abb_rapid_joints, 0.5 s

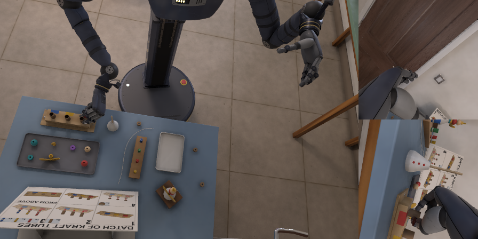R joints -26 38 -21 107 -57 -54 33, 377 -414 50, 32 -83 -46, 94 34 4, 4, tips 15 36 124, 15 65 126, 6 44 68, -10 41 61, -22 40 55. L joints 14 32 28 142 63 -76 89, 456 249 535, 48 -87 -12, -87 -49 5, 96, tips 15 12 123, 21 -106 124, 4 -106 125, -13 -107 122, -28 -104 102. Torso joints 827. Camera 849 -274 1194, -35 21 -92, 14 98 17
T_ROB_R: MoveAbsJ [-26.3,38.5,-20.8,107.3,-57.4,-53.9,32.7], vmax, fine, tool0;
T_ROB_R: g_MoveTo 3.6;
T_ROB_R: Set_thumb [15.5,35.7,124.5];
T_ROB_R: Set_index [15.1,65.1,125.7];
T_ROB_R: Set_middle [6.4,43.5,67.7];
T_ROB_R: Set_ring [-9.9,41.2,60.6];
T_ROB_R: Set_little [-21.7,39.8,54.9];
T_ROB_L: MoveAbsJ [14.0,32.0,28.3,141.9,63.0,-75.7,89.1], vmax, fine, tool0;
T_ROB_L: g_MoveTo 96.0;
T_ROB_L: Set_thumb [15.0,12.0,123.1];
T_ROB_L: Set_index [21.1,-105.6,124.2];
T_ROB_L: Set_middle [4.0,-106.2,125.3];
T_ROB_L: Set_ring [-12.6,-106.9,121.5];
T_ROB_L: Set_little [-28.2,-104.4,102.2];
Set_torso [826.9];

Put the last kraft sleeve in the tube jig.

T_ROB_R: MoveAbsJ [-26.5,39.1,-20.7,108.3,-56.6,-54.4,32.2], vmax, fine, tool0;
T_ROB_R: g_MoveTo 12.4;
T_ROB_R: Set_thumb [15.2,27.6,124.6];
T_ROB_R: Set_index [15.2,70.9,125.9];
T_ROB_R: Set_middle [6.4,43.6,68.9];
T_ROB_R: Set_ring [-9.9,41.2,61.6];
T_ROB_R: Set_little [-21.5,39.8,55.9];
T_ROB_L: MoveAbsJ [13.8,31.9,28.4,141.9,62.9,-75.6,88.9], vmax, fine, tool0;
Set_torso [827.9];
